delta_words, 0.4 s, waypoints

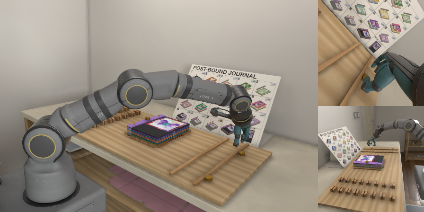R 300 373 853, 0 100 0, 63 0 77, 19, tips 14 17 90, 14 61 91, 6 36 62. Base. Camera 1254, 1 28 96, 100 -5 0

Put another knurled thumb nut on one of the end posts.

R right 13 down 10 near 9 tipaway 0 close 1t500500500i500500500m500500500 B500500500
